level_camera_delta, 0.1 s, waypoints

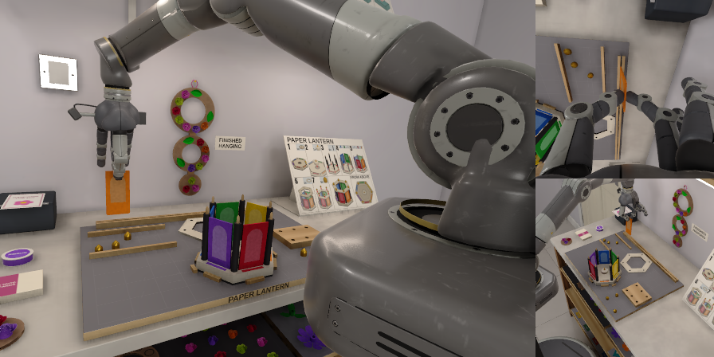R -368 186 777, -2 100 4, -53 -5 85, 0, tips 0 -12 174, 30 100 174, 0 10 176, -30 100 174. Base. Camera 351, 2 21 98, 100 -10 0

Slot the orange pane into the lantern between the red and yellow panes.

R521471493500487500500t500506497i500497502m500491496r500495502 B500500500
